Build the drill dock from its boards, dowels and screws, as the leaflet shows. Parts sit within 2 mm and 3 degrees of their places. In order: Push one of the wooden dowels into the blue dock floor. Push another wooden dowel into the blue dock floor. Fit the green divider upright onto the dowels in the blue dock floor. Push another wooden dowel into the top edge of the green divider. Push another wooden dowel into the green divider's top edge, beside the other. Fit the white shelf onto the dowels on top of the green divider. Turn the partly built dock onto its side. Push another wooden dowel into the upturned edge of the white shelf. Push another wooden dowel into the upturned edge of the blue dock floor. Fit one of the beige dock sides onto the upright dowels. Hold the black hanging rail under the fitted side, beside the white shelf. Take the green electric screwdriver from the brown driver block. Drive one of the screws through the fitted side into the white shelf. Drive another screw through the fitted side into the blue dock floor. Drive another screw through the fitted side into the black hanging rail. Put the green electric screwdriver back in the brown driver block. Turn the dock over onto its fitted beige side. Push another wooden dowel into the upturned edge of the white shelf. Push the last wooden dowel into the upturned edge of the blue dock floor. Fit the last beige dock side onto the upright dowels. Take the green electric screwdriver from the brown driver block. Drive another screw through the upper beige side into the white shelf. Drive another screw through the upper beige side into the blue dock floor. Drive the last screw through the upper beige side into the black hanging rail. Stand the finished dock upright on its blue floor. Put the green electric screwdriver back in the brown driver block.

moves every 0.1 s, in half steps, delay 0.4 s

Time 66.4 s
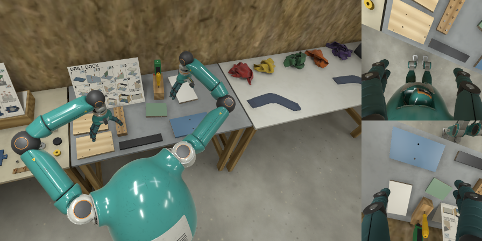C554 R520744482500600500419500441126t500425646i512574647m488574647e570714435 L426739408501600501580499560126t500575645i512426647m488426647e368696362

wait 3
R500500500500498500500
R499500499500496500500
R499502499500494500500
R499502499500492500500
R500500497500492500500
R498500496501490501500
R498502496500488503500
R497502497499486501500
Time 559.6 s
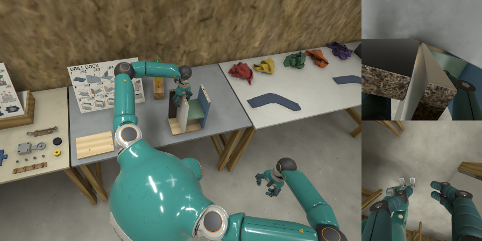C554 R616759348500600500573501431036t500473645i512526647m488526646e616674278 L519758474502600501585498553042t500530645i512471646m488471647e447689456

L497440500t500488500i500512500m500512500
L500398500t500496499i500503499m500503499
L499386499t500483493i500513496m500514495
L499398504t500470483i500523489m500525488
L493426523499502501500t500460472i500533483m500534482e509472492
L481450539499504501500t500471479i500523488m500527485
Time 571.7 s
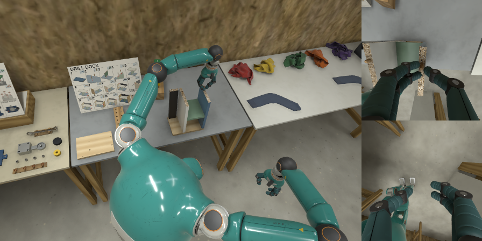C554 R616758348500600500573500431036t500473645i512526647m488526646e616674277 L549732481494600500596506528008t500514645i512487647m488491645e485683451

hold
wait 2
L499514501500500497500t500506500i500494500m500494500
L496528504501500493500
L495544506500500492500
L496552504498500493500
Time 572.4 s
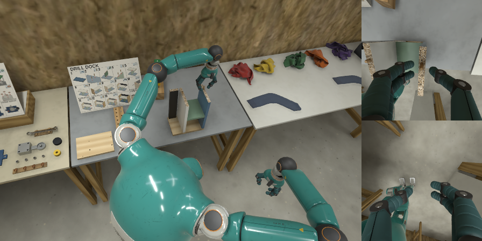C554 R616758348500600500573501431036t500473645i512526647m488526646e616674277 L549731481494600500596506528030t500524646i512477647m488477647e485683451

L497558503t500501500
L499556501
L500556500501500499500
L500554500
L499546501
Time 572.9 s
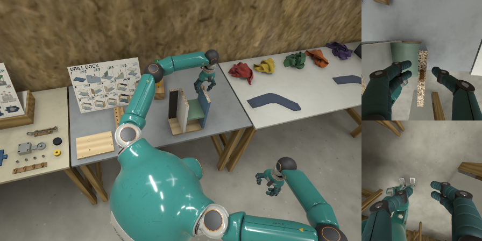C554 R616758348500600500573500431036t500473645i512526647m488526646e616674277 L549740482499600500596501528041t500529646i512471647m488472647e480687454

L500534500e503510500
L501530499e503506500
L500534500
L499538499
L497536500
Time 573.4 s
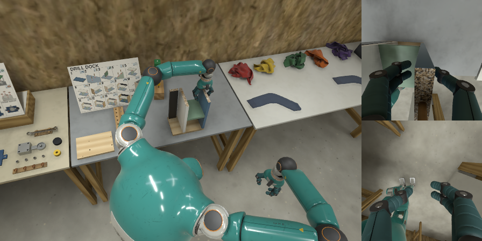C554 R616758348500600500573501431036t500473645i512526647m488526646e616674277 L549754482500600500596500528042t500530646i512471647m488471647e479693455

L497536500
hold
hold
hold
hold
